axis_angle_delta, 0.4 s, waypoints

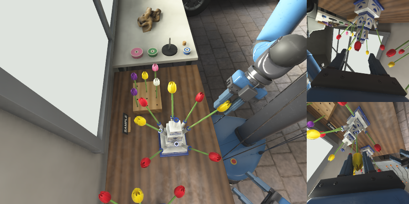R 398 -31 1146, 55 7 -83, -62 70 -35, 30. L 406 204 994, 35 -92 -15, 93 36 -4, 67. Base. Camera 665 121 1618, -11 -48 -87, -94 33 -7

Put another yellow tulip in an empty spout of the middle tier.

right position: 1.2 -0.4 -3.0; gripper: 2.8
left position: 0.0 -0.1 0.0; rotation: 0.07 -0.71 0.70 0.3
base: 0.0 0.1 0.0
